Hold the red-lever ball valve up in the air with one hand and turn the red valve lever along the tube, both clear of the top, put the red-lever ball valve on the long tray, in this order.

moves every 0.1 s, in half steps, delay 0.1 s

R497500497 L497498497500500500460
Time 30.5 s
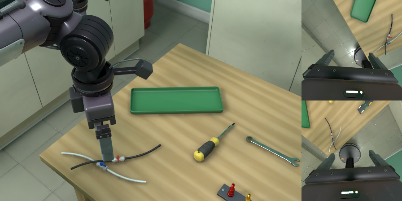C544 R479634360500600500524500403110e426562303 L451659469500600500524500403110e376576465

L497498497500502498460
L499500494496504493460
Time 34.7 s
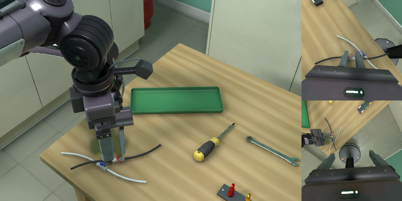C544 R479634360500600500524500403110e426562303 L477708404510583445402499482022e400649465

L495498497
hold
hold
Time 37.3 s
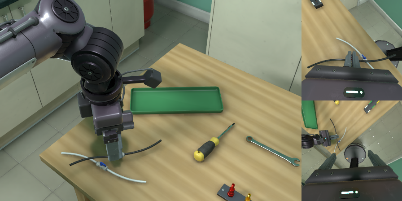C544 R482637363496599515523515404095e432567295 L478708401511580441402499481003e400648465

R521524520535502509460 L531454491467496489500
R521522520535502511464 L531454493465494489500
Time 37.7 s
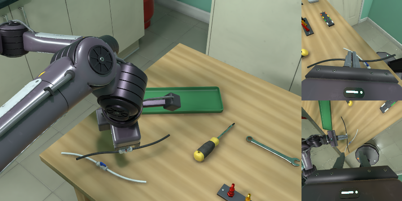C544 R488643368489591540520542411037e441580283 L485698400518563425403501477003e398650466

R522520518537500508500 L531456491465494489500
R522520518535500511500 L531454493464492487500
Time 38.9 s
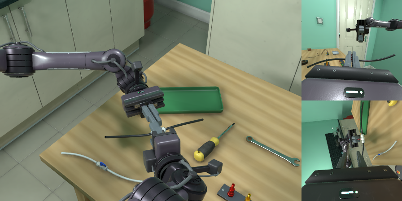C544 R505656380476529593501596471030e451625271 L507668398537483409407501462003e403661454

R524516515537502508500e506574544 L527454500465494489500
R521516514537502510500 L525456501469494490500
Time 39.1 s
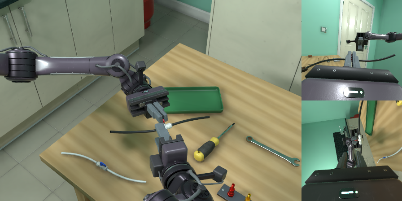C544 R508658382475515596498599484030e452633275 L511663398538469413408499461003e406663449

R521514512535502511500 L516468500478494493500
R521514512531502510500 L508480500485496495500
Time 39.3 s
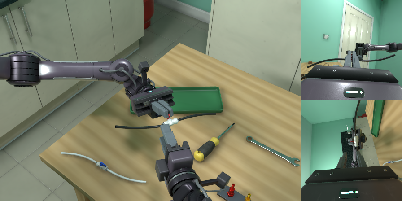C544 R511660384476501597494600498030e452641279 L514659398538457418409497459003e409663445

R514510509524502505500 L500490502
R508506507515502503500
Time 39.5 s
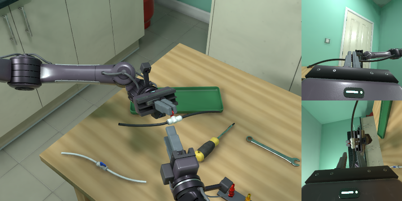C544 R513662385476488596490599510030e452647285 L516657398539452421410497458003e410663443

L494496499
R496498501502500502500
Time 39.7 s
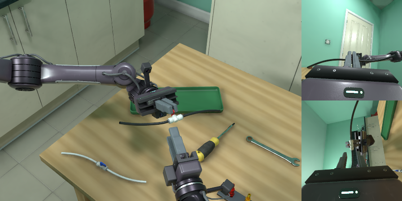C544 R515662385477483596489598515030e451649289 L516656398539451422410496457003e410663443

hold
hold
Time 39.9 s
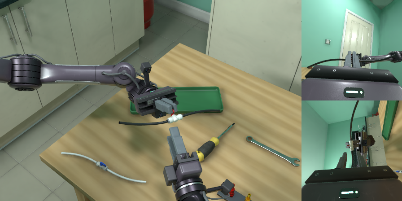C544 R515663386477481595488598517030e451650289 L516656398539451422410496457003e410663443

hold
hold
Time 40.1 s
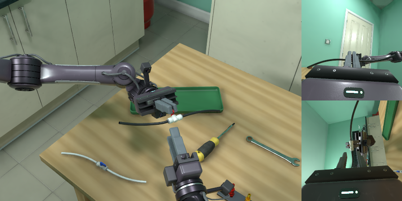C544 R515663386477481595488598517030e451650289 L516656398539451422410496458003e410663443

R494496499
R492494500 L494496499
hold
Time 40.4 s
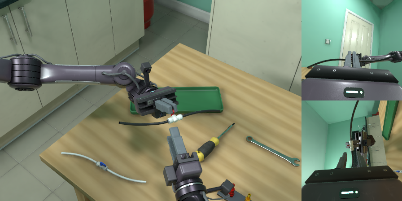C544 R515663386477481595488598517030e451650289 L516656398539451422410496458003e410663443

R496498499
L496496499
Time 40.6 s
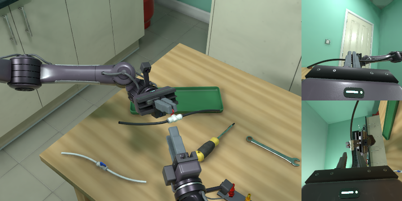C544 R514662386477481595488598517030e451650288 L516656398539451422410496458003e410663443

hold
R495498503
R494496510502500500500
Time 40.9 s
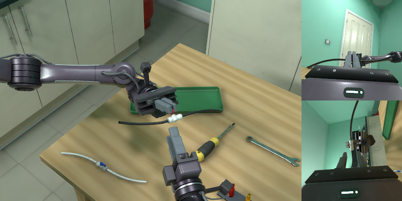C544 R514662386477481595488598517030e451650288 L516656399539451422410496458003e410663443

R492496518504500501500
R491494526505502503500
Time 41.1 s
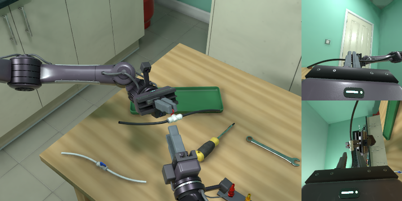C544 R514662387477480595488598517030e451650289 L516656398539451422410496458003e410663443

R490494529505502503500
R489494525504500501500
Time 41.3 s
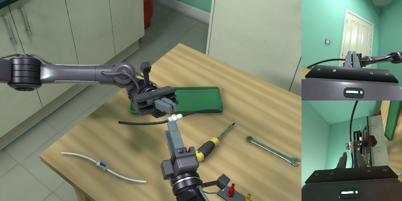C544 R514662390478478595487597520030e451651291 L516656398539451422410496458003e410663443

R492494518
R495494513
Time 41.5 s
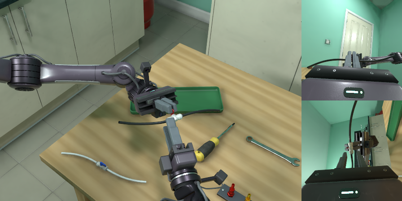C544 R513661393478476595487597521030e451652292 L516656399539451422410496458003e410663443

R495496507
hold
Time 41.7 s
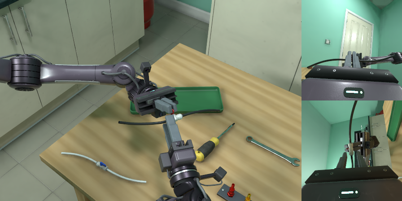C544 R513661394478476595487597521030e451652294 L516656399539451422410496458003e410663443

hold
hold
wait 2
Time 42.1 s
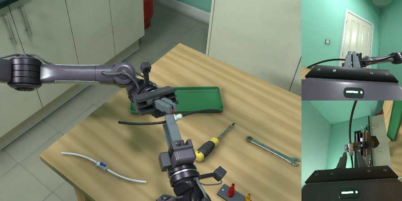C544 R513661394478476595487597521030e451652294 L516656399539451422410496458003e410663443

hold
hold
R495498497500500500470
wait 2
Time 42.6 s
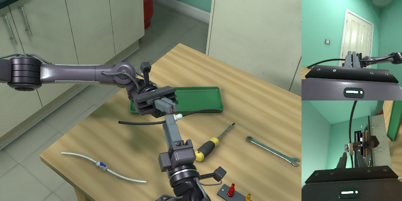C544 R512661394478477595487597521030e451652293 L516656399539451422410496458003e410663443

hold
hold
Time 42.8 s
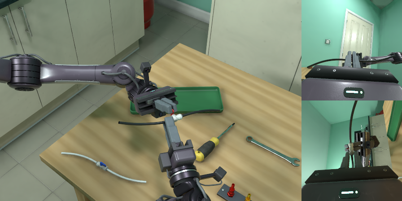C544 R513661394478476595487597521014e451652293 L516656399539451422410496458003e410663443

hold
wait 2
L498496498494498510500
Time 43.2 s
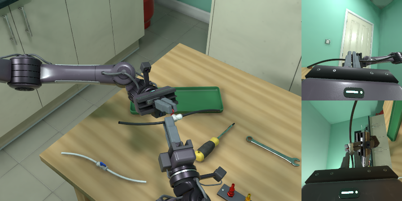C544 R513661394478476595487597521013e451652293 L516656399539451422410496458003e410663443

L500496498488494521500
L500496498486492528500
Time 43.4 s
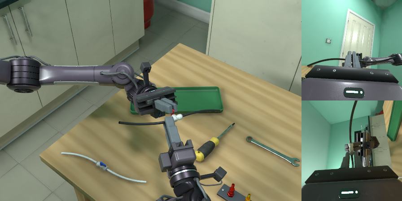C544 R513661394478476595487597521013e451652293 L516656399542452423410490457003e409665443

L500496500484492530500
L500498502485492532500
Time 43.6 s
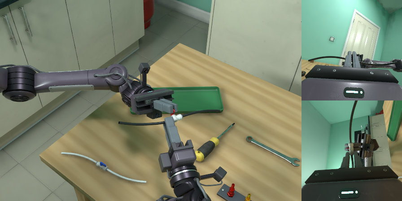C544 R512661394478476595487597521013e451652293 L516656399550453427414478454003e404671441

L502498502483490533500
L502500502483490533500
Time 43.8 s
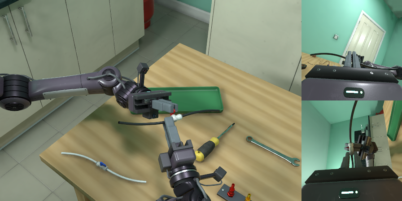C544 R512661394478476595487597521013e451652293 L517656399558456432419465453003e400677438

L500500502483490533500
L500500502483490533500
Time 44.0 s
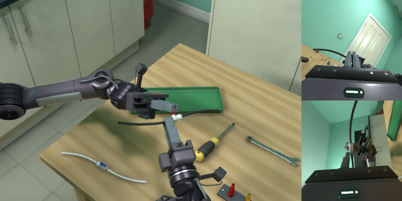C544 R512661394478476595487597521013e451652294 L517657399566460437426452453003e395682434

L502500502483492533500
L502500502485492532500
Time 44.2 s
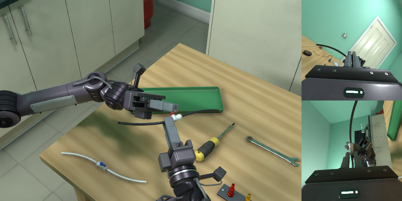C544 R512661394478476595486597521013e451652294 L518657400574465442435440454003e392686429

L500502502485490532500
L500502502483490533500
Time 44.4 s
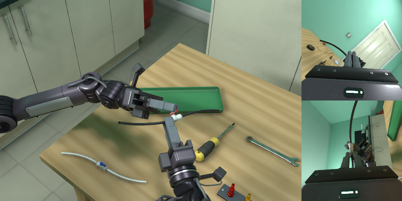C544 R512661394478476594486597521013e451652294 L518657400579472446445430455003e390688426

R498498500 L500502502485492534500
L500502502485492534500
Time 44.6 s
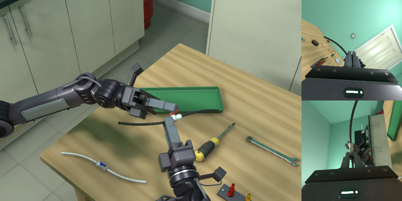C544 R512661394478476594486597521013e451652294 L519658400585479451456420458003e387690423

L500504500485492532500
L498502500485492532500
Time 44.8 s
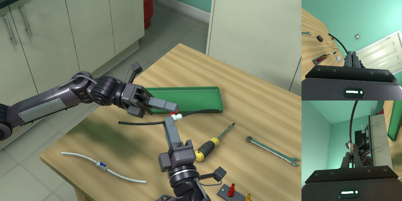C544 R512661394478476594486597521013e451652294 L519658401588488455468413462003e387691420

L498502500485490532500
L498504500485490532500
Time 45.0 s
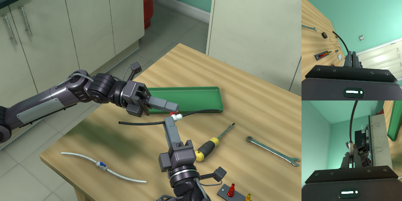C544 R513661394478476594486597522013e451652294 L519659401591497458481408466003e387691418

L498504500483492534500
L496504501483492534500
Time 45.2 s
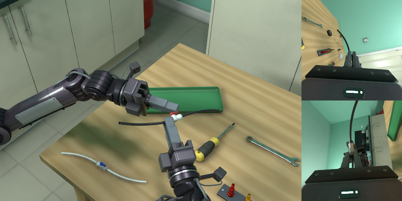C544 R513661394478476595486597521013e451652294 L519660401592506462494404471003e387691416

L496504501485492532500
L496502499489494525500
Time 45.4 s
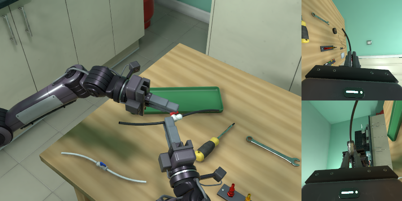C544 R512661394478476595486597521013e451652294 L519660401592516465508403477003e389690415

L496500499493496516500e517490502
L496500499496498509500
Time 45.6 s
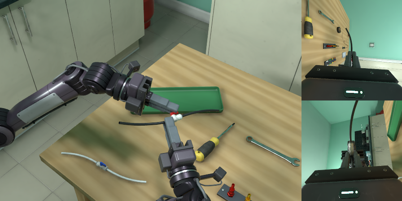C544 R513661394478476595486597521013e451652294 L519661401591522466517403481003e391689414

hold
hold
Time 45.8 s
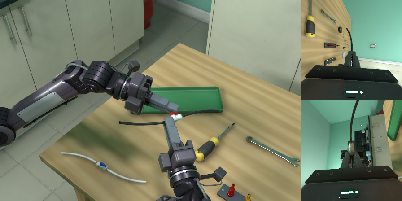C544 R512661394478476595486597521013e451652294 L519661401591524467519403483003e392689414

L498498498500502500525
hold
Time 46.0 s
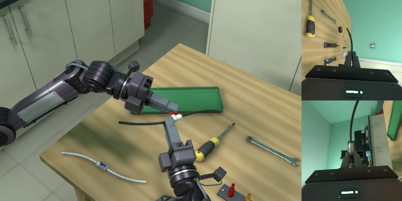C544 R512661394478476595486597521013e451652294 L519661402591524467519403483003e392689414

hold
L496498499
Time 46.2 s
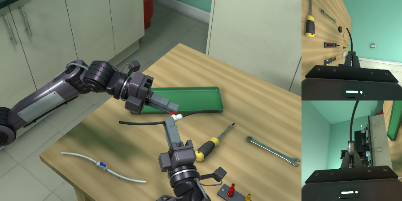C544 R513661394478476595486597521013e451652294 L519661401591524466519403483003e392688414

hold
hold
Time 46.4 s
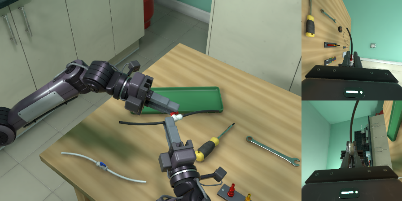C544 R513661394478476595487597521013e451652294 L519661401591524466519403483018e392688414

hold
hold
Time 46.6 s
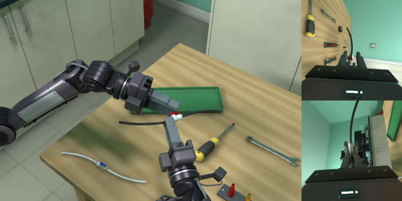C544 R513661394478477595487597521013e451652294 L519661401591524466519403483028e392688414

hold
L499498496500502498500
L502500491501504496500
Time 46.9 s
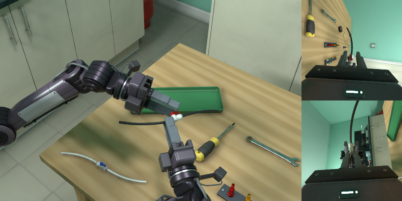C544 R513661394478476595487597521013e451652294 L519661401591524466519403483028e392688414

L505502487503506495500
L507502486501508496500
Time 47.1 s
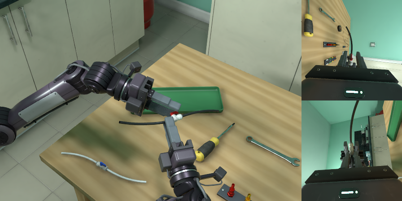C544 R513661394478476595487597521013e451652294 L520661400591523464517403482028e393688414

L508500488501506496500
L504500491501504496500
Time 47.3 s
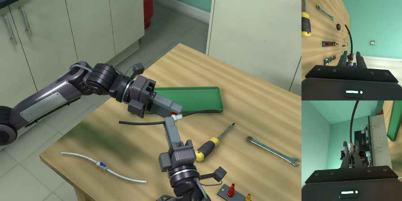C544 R513661394478476595487597521013e451652294 L521661398590521461515403481028e393688415

hold
L498498498
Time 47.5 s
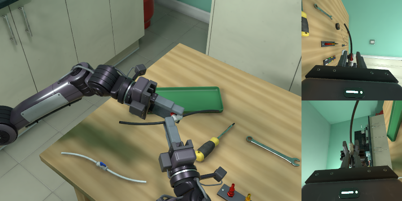C544 R513661394478476595487597521013e451652294 L521662397590520460513403480028e394688415

hold
hold
hold
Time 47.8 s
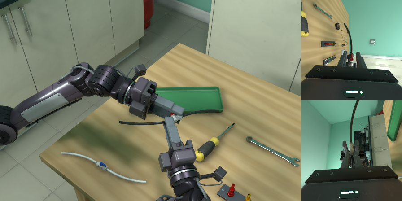C544 R513661394478476595487597521013e451652294 L521662397590520460513403480028e394688415

hold
hold
L498500502
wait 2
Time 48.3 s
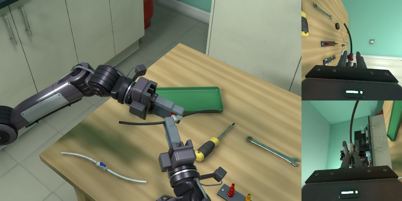C544 R513661394478476595487597521013e451652294 L522662397590520460513403480028e394688415

hold
L498498500500500500472
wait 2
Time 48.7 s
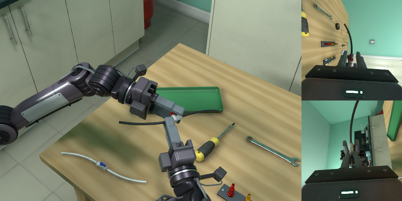C544 R513661394478476595487597521013e451652294 L522662398590520460513403480028e394687415

hold
hold
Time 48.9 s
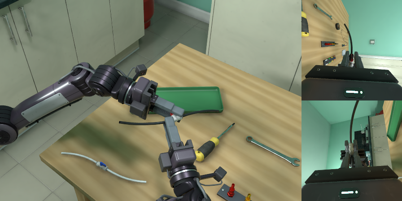C544 R513661394478476595487597521013e451652294 L522662398590521460513403480014e394687415

hold
hold
hold
R496498501500500500517
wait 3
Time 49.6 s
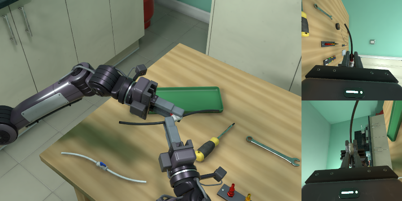C544 R513661394478476595487597521013e451652294 L522662398590521461514403480013e394687415

R496498499
hold
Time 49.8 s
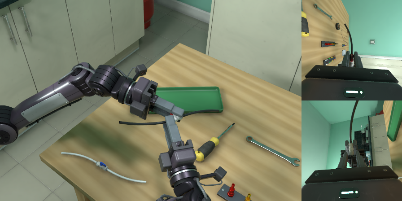C544 R513661394478476595487597521025e451652294 L522662398590521460513403480013e394687415

R496500493 L496498501
R500502484
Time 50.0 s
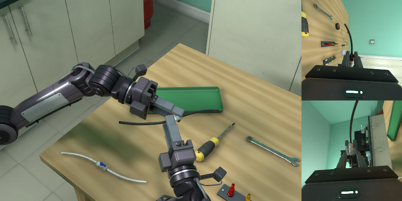C544 R513661394478476595487597521030e451652294 L522662397590520460513403480013e394687415

R504506464 L497500503502500500500
R510512443 L497502507504502501500
